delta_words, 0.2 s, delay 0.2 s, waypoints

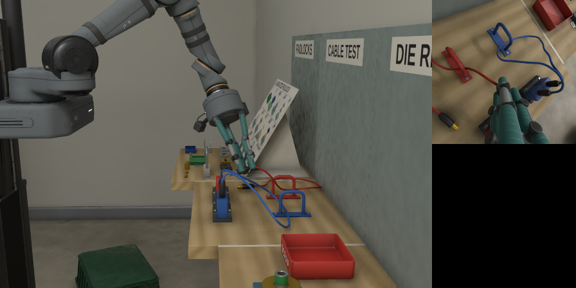R 73 300 1124, 32 81 -49, 13 -55 -83, 18. Camera 1252, 0 21 98, 100 0 0

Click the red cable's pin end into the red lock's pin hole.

R left 31 up 18 away 7 tipnear 7 cw 5 tipright 25 close 18
